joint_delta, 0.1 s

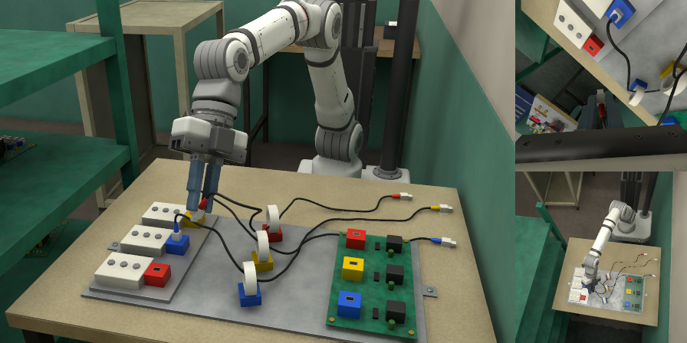R joints 16 26 70 11 50 -69, 746 -159 147, 58 -1 -81, -61 66 -44, 13. Torso joints 194. Base. Camera 1337 72 519, -87 -21 -45, -23 97 0

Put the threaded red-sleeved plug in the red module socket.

R514525477518497571487 B500500500
